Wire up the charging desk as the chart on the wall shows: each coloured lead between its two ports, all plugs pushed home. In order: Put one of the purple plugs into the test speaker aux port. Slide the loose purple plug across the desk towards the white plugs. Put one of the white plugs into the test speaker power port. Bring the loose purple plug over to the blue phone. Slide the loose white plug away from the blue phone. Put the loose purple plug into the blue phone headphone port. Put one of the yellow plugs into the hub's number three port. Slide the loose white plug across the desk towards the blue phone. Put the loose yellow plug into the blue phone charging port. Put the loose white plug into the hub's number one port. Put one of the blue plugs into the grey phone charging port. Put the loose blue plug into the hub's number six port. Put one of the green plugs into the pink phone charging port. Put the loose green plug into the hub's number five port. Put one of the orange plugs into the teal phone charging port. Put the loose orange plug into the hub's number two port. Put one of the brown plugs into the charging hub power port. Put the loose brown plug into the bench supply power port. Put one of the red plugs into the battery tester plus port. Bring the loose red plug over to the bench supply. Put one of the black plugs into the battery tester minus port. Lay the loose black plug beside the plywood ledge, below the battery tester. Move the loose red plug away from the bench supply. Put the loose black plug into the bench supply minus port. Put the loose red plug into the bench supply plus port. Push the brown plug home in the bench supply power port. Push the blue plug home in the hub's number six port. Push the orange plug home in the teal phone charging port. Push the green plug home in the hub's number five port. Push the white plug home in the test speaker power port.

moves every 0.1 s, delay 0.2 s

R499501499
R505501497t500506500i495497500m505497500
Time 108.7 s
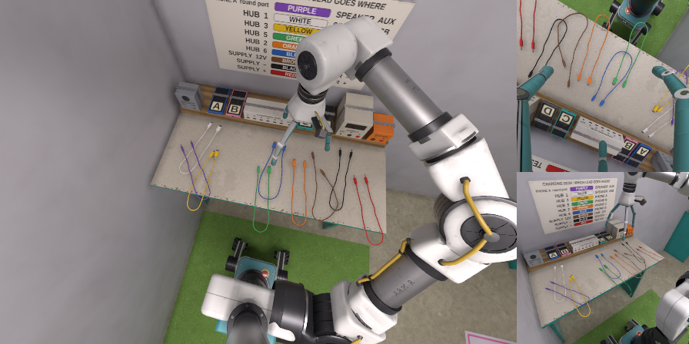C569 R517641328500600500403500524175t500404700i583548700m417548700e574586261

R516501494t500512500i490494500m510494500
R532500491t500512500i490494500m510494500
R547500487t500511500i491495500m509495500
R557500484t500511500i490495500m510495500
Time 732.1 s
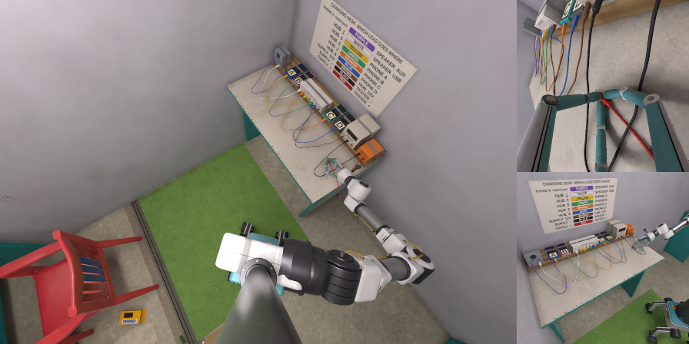C568 R592786378476557579517582446007t500490699i510502699m490502699e621704242

R500493497500508500500i495501499e497506485
R500493495500514500500t500501500e490518477
R501494493500518500500e483527473
R502494494501521500500e478532474
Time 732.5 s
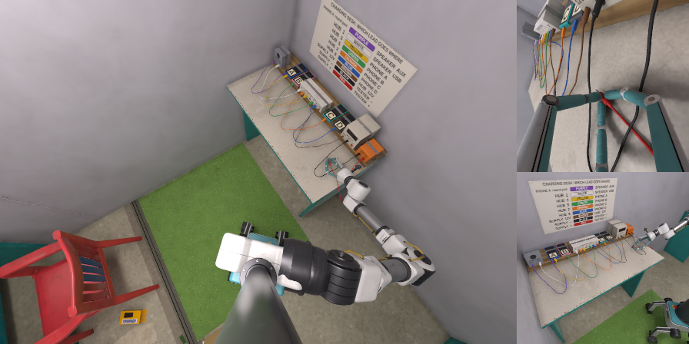C569 R592784378481557580513582444007t500491699i510504699m491503699e620706239

R504494495502522500500
R505493498503518500500
R505491500504514499500
R505488502505511499500
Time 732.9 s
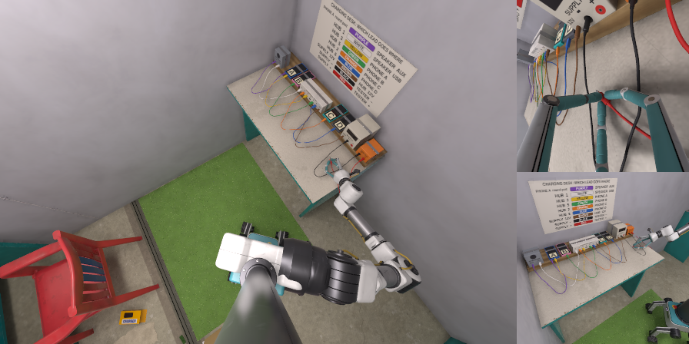C568 R595782376500556583500583444007t500492699i511504699m491503699e612717232

R505486503506510499500
R505483504506511499500
R506482504507511499500
R508480506507510498500
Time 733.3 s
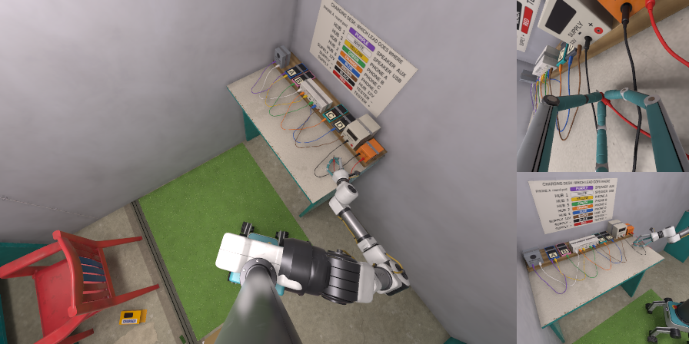C568 R598777377511551585494586449007t500492699i510504699m491503699e607723229

R510479506508508498500
R513476508509505498500
R514476509509502498500
R517474510510501498500
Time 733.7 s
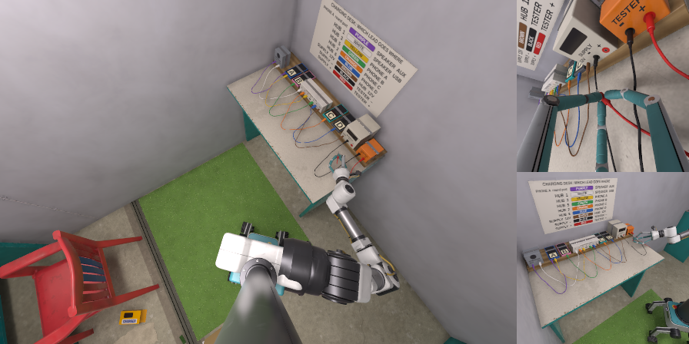C568 R602769379520544588490590457007t500492699i510504699m491503699e602728228

R518473511511500497500e492506496
R519472512510500498500e495504498
R519472512507500498500e501499501
R519472512504500499500e511491505
